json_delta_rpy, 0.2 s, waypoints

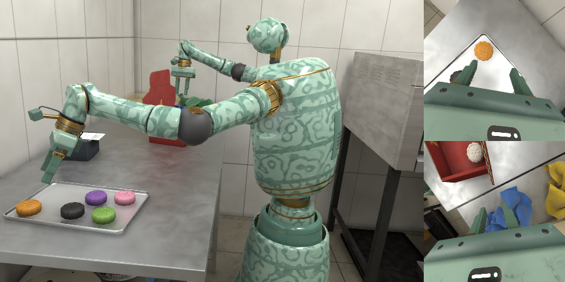R 623 -220 167, -2 21 -98, 100 9 0, 35. L 532 682 89, 30 35 -89, 75 -66 -1, 72. Base. Camera -152 1270 445, 36 -89 -30, -92 -39 5

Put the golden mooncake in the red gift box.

{"right": {"position": {"x": 0.2, "y": -0.2, "z": -0.3}}, "left": {"position": {"x": 3.8, "y": 42.8, "z": -10.8}, "rotation": {"roll": 0.5, "pitch": 0.0, "yaw": 2.5}}}
